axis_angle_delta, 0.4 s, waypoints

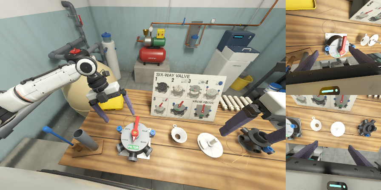R 320 -299 280, 0 0 -100, 0 -100 0, 128. L 381 166 178, -16 -34 -93, 28 -92 28, 128. Base. Head 9 46. Camera 150 12 588, 69 11 -72, 16 -99 0

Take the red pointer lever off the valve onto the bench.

right position: 0.0 0.0 0.0; rotation: 1.00 0.05 0.06 0.1
left position: -0.9 -8.4 -0.9; rotation: 0.73 -0.45 -0.52 25.6
base: 0.0 0.0 0.0
